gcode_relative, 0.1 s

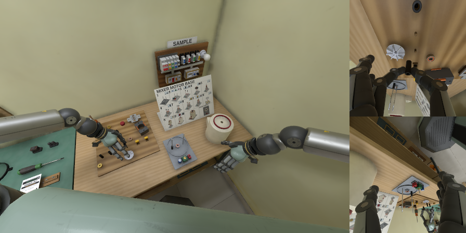R 400 -205 948, 11 46 -88, -97 25 1, 126, tips 0 -75 145, 23 74 147, 0 74 147, -23 74 146. L 415 341 911, 12 -37 -92, 92 39 -3, 8, tips 0 15 144, 23 -78 145, 0 -11 146, -23 -82 144. Base. Head 7 51. Camera 129 10 1570, 62 7 -78, 11 -99 0

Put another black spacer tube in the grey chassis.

T2 G91 G1 X4.7 Y-20.2 Z6.6 A0.7 B0.3 C3.9 S0.0
